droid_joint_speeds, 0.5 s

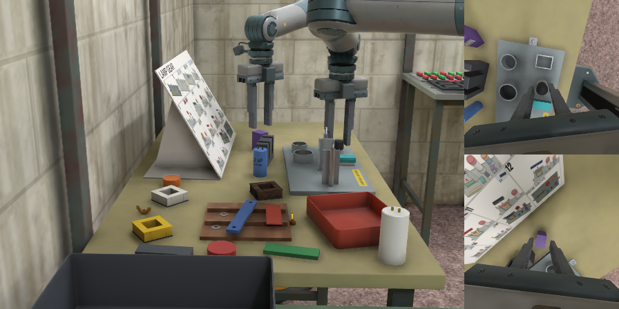R joints 90 47 -98 98 -91 82 -77, 624 -294 83, 0 0 -100, -78 -62 0, 43. L joints 93 -11 -106 98 -90 73 -144, 421 -189 58, 0 0 -100, -96 -30 0, 39. Torso joints 737. Base. Camera 646 1239 454, 4 -96 -29, -100 -4 0

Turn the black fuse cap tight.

[0.00, 0.00, 0.00, 0.00, 0.00, 0.00, 0.00, 0.66, 0.03, -0.01, -0.02, 0.00, 0.02, -0.02, 2.12, 0.70, -0.002, 0.000, 0.000, 0.000]
